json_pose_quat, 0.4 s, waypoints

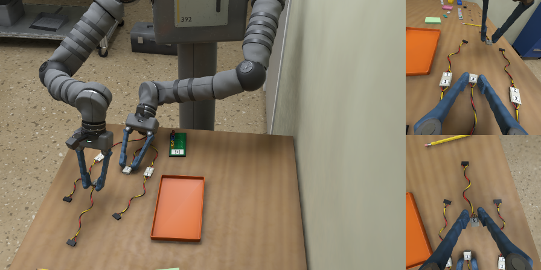R 560 -366 64, 30 -12 -95, -36 -93 0, 21. L 437 -270 19, 77 -36 -53, -42 -91 0, 23. Camera 1490 -184 971, -77 11 -63, 13 99 1
{"right": {"position": [0.560, -0.366, 0.064], "rotation": [0.031, 0.969, -0.183, 0.160], "gripper": 0.021}, "left": {"position": [0.437, -0.270, 0.019], "rotation": [0.105, 0.854, -0.190, 0.473], "gripper": 0.023}}

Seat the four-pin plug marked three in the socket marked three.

{"right": {"position": [0.501, -0.304, 0.038], "rotation": [0.037, 0.964, -0.213, 0.152], "gripper": 0.012}, "left": {"position": [0.438, -0.270, 0.019], "rotation": [0.105, 0.854, -0.190, 0.472], "gripper": 0.013}}
